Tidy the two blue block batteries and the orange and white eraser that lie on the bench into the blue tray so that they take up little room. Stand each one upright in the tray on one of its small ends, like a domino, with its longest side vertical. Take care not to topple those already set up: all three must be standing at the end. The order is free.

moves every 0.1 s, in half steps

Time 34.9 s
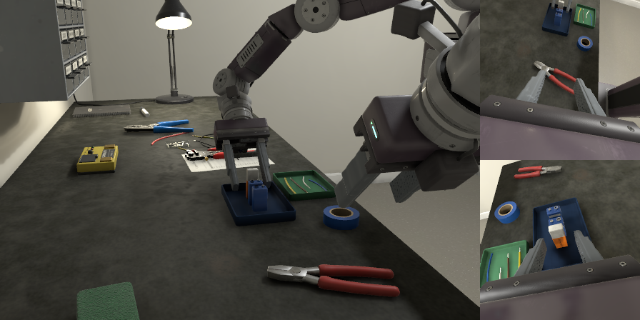C518 R502577452516562423402500480054e537493490 L531544361486571569598500520054e574447339

hold
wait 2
R499482520
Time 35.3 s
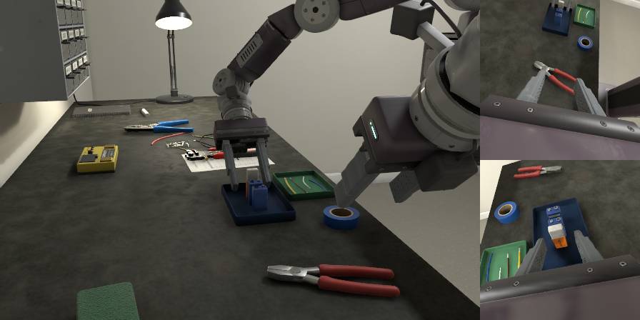C518 R501577452516562423402500480054e537493490 L531544361486571569598500520054e574447339

R494464539
R492440552
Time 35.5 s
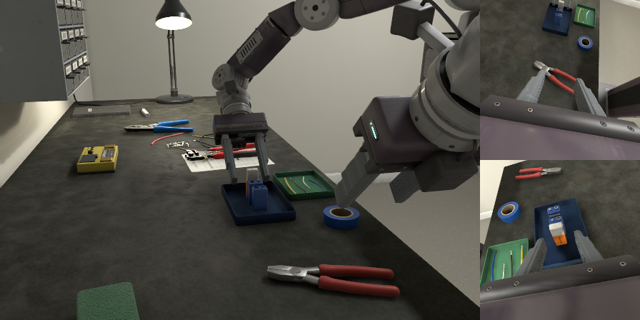C518 R501573456515562423402500481054e538492492 L531544361486571569598500520054e574447339

R492418552
R494404544
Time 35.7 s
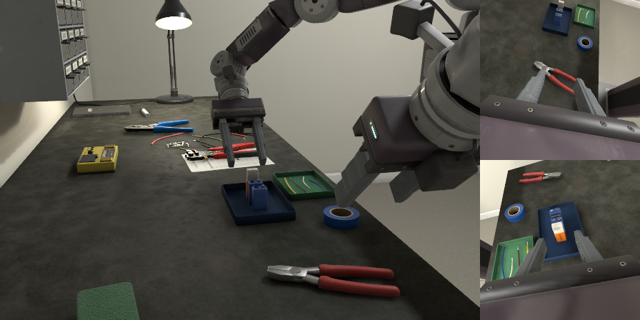C518 R500567460515562423402500481054e538487495 L531544361486571569598500520054e574447339

R496402534
R499418524
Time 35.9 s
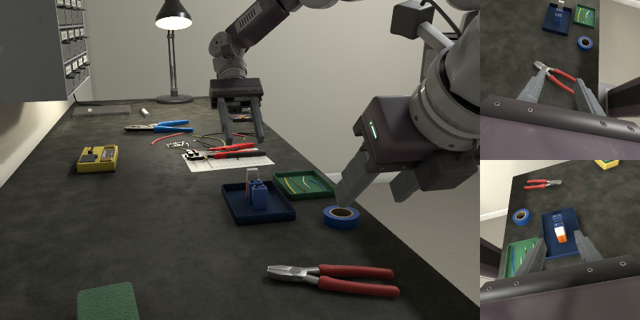C518 R498555466515562423402500481054e539480497 L531544361486571569598500520054e574447339

R500444518
R502472510
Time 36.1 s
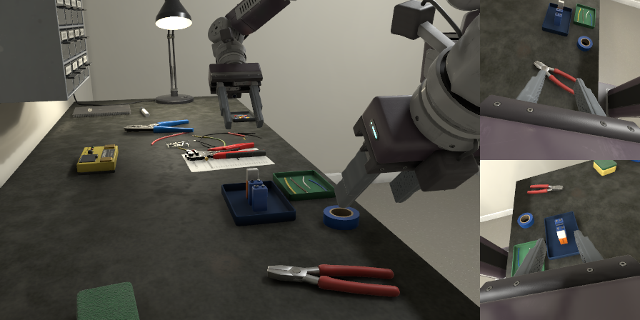C518 R498549467515562423402500481054e539476498 L531544361486571569598500520054e574447339

hold
hold
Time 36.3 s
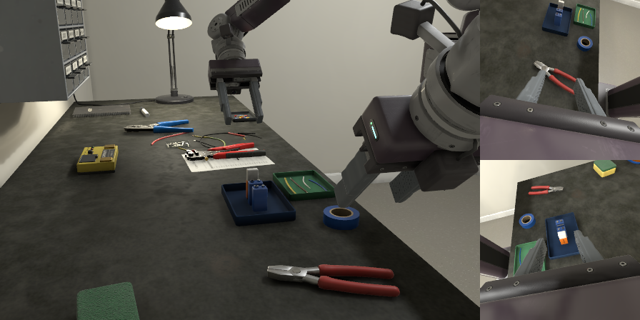C518 R498547468516562423402500480054e540476498 L531544361486571569598500520054e574447339

hold
hold
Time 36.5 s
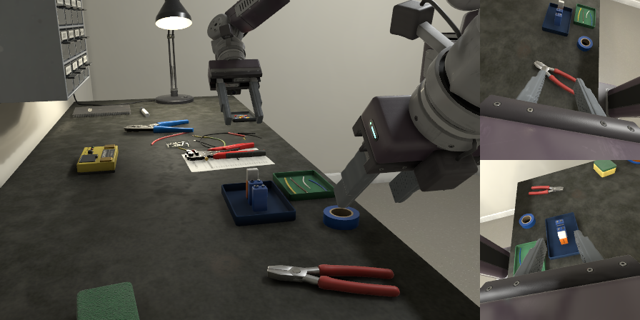C518 R498547468516562423402500480054e540476498 L531544361486571569598500520054e574447339

hold
hold
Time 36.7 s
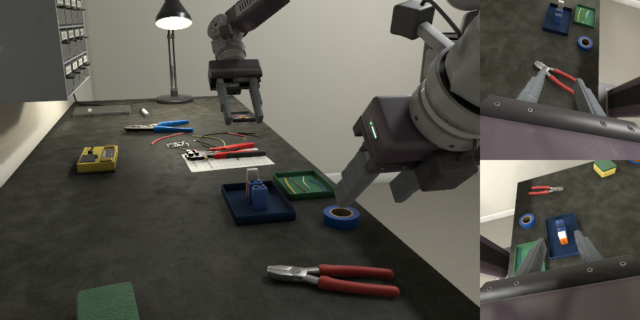C518 R498547468516562423402500480054e540476498 L531544361486571569598500520054e574447339

R503498499
hold
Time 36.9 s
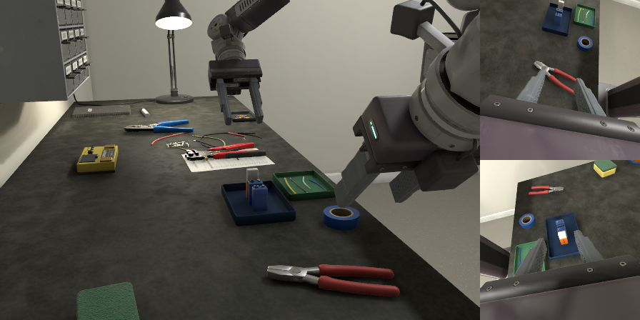C518 R498547468516561423402500480054e540476498 L531544361486571569598500520054e574447339

hold
hold
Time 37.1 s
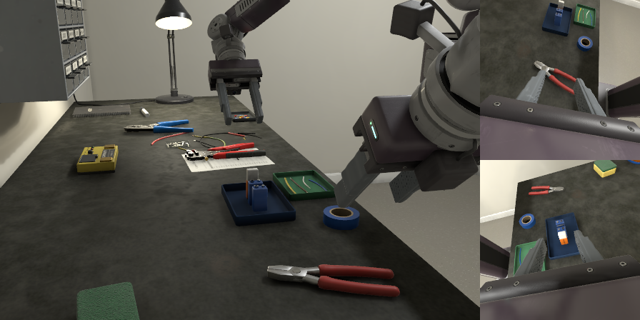C518 R498547468516561423402500480054e540476498 L531544361486571569598500520054e574447339

done
